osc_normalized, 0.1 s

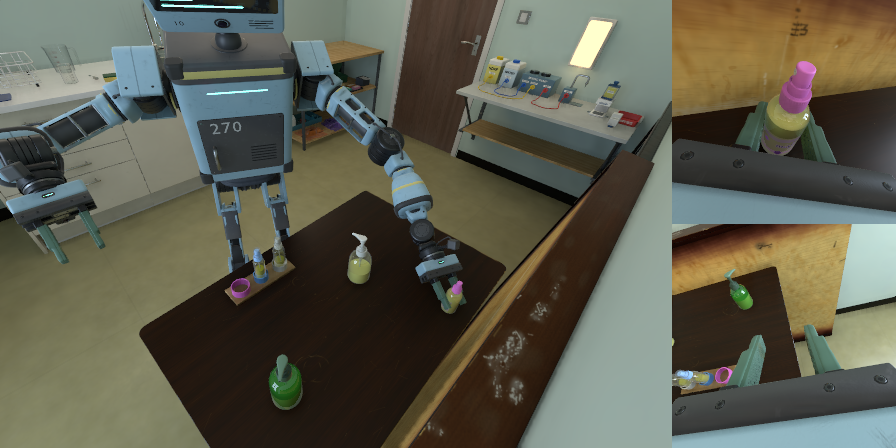R 569 -348 1117, 75 33 -57, 41 -91 1, 47. L 749 430 855, 92 1 -40, 1 -100 1, 38. Base. Camera 1103 -60 1545, -71 28 -65, 34 94 4

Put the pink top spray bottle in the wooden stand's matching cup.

[0.000, 0.000, 0.000, 0.000, 0.000, 0.000, 0.14, 0.001, 0.000, 0.031, 0.000, 0.000, 0.000, 0.38, 0.000, 0.000, 0.000]
